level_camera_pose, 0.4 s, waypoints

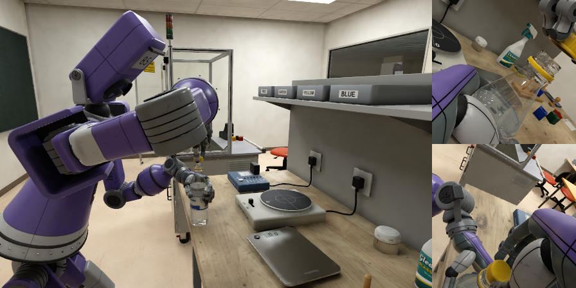R -57 221 805, 0 100 0, 14 0 99, 23, tips 15 27 124, 24 66 125, 6 65 125, -10 43 55. L -60 344 778, 0 26 -97, -100 0 0, 29, tips 16 -25 122, 21 -71 124, 5 -68 124, -12 -75 120. Camera 459, 0 21 98, 100 0 0
R486555451500600500514500599023t500500500i500500500m500500500r500500500 L485586444500526403400500500029t500500500i500500500m500500500r500500500

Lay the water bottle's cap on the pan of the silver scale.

R493551445517598505531490595008t502523492i498489497m500490496 L485586444500526403400499500041t499509501i500491501m500489500r500490501
